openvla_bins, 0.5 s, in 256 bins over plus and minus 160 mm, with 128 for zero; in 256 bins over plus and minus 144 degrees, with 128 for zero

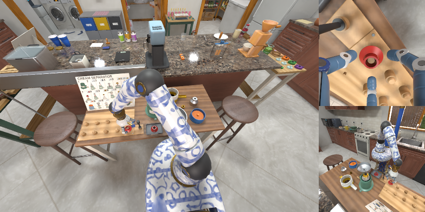R -239 156 791, 0 59 81, -89 38 -27, 59, tips 0 -37 147, 33 19 147, -33 19 147. Base. Head -6 54. Camera 800, 0 -59 -81

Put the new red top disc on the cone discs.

124 125 130 128 128 128 106 128 128 128 128 128 128 128 128 128 128 128 128 128 128
